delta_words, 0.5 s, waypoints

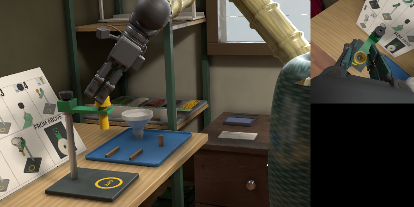R -152 233 1120, -62 78 -3, -3 1 100, 35. Camera 487, -1 24 97, 100 5 0

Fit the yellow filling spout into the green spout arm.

R down 12 close 10
